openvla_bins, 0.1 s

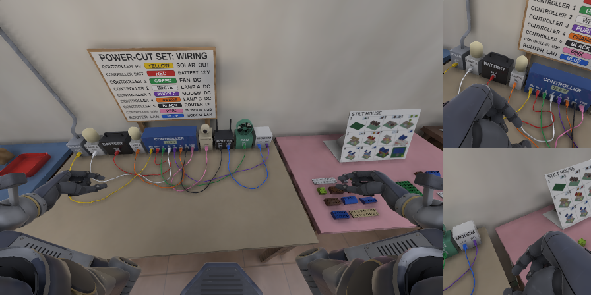R 381 110 468, -56 17 81, 62 -56 54, 9, tips 15 29 125, 15 64 125, 7 43 74, -10 41 66, -21 39 60. L -383 109 467, 56 16 81, 63 55 -55, 9, tips 15 -30 125, 15 -64 125, 7 -43 74, -10 -40 66, -21 -39 60. Base. Head 0 46. Camera 671, 0 -70 -72

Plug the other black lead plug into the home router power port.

128 128 128 128 128 128 25 128 128 128 128 128 128 128 128 128 128 128 128 128 128 128 128 128 128 128 128 128 24 128 128 128 128 128 128 128 128 128 128 128 128 128 128 128 119 146 139 128 128
